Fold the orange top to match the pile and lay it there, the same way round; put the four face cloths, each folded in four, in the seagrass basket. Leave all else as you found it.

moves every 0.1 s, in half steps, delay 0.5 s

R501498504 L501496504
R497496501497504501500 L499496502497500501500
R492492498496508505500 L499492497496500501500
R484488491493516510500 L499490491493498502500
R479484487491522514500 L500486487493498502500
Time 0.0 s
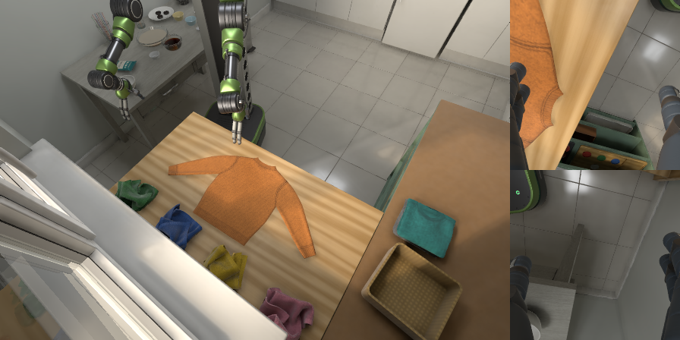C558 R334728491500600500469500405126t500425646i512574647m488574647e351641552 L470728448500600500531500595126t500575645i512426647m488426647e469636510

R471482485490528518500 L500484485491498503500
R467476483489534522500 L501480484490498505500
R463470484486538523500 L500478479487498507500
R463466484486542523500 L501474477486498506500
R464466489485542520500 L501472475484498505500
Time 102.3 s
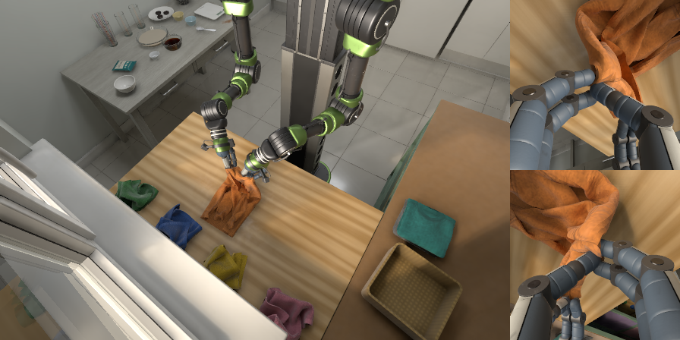C558 R461721395518597484502516599000t500497643i512507646m488504645e479691500 L483721382479597511407484467000t500504642i512491645m488496644e575691435

R500498500 L500498500
R493492489 L493492487499498502500
R484486476497502501500 L487486475497496503500
R478486464495502503500 L478484462497494503500
R475490461493504502500 L476488457496494505500
R471494457 L474494456498496506500
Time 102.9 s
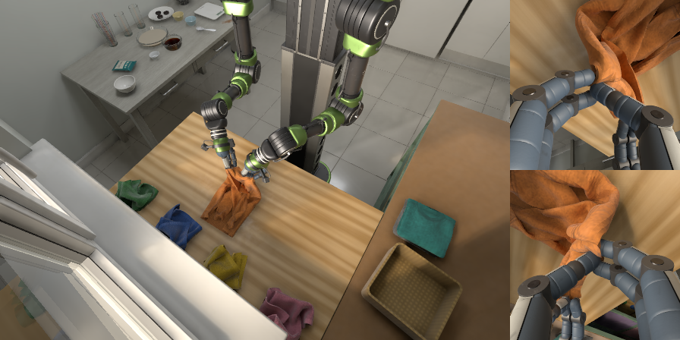C558 R461722395518597484502516599000t500496643i512507646m488503645e479691500 L483721382479597511407484467000t500504642i512491645m488496644e575691435

R471496459494504500500 L474498456498496506500
R473500458494504500500 L473500458498496506500
R473504458494504500500 L472504456496496505500
R473508458493504502500 L474508456496496505500
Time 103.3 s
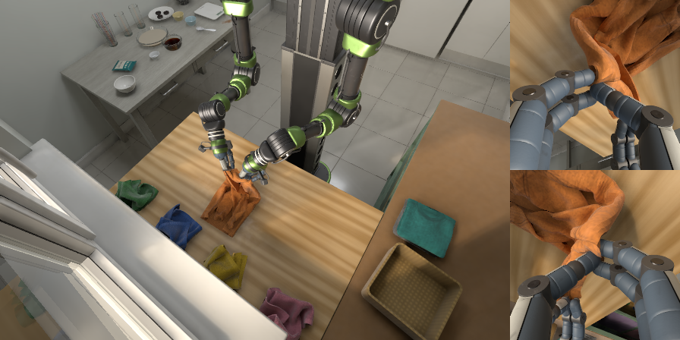C558 R459720390517597482502518598000t500496643i512507646m488503645e478691497 L480719377477597510408482465000t500504642i512491645m488496644e572691433

R473510460493504502500 L474510456496496505500
R473514460493504502500 L475514459496496505500
R474516462494504500500 L475518461496498507500
R474520462494504500500 L475522461498498508500
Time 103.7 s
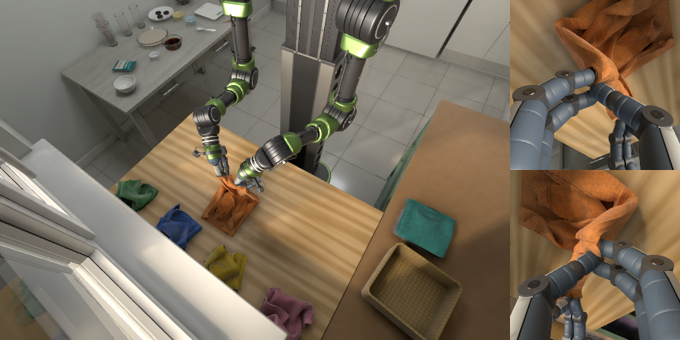C558 R454720383517596478504521598000t500496643i512507646m488503645e476692491 L475719370474596508410479463000t500504642i512491645m488496644e567692429

R475522465494504500500 L475524461498496508500
R475526465493504502500 L476528463498496506500
R477528466493504502500 L478530464496496505500
R479532468493504502500 L479532466496496505500
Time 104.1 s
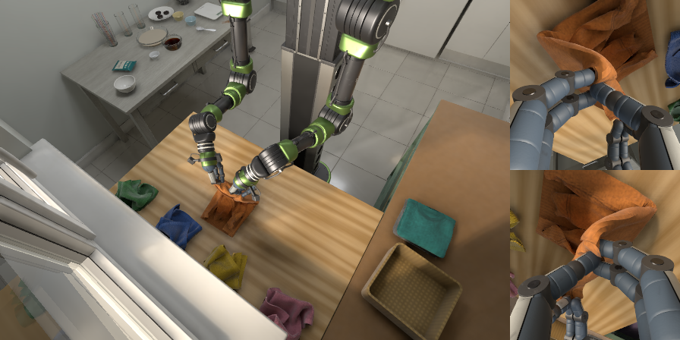C558 R449722376516596475506524597000t500496643i512507646m488503645e474691486 L471721362471596506411476461000t500504642i512491645m488496644e563691425

R479534468494504500500 L481534467496496505500
R480538471494504500500 L480538469496496505500
R480540471494502500500 L482542469496496505500
R483542474493502502500 L484544472496496505500
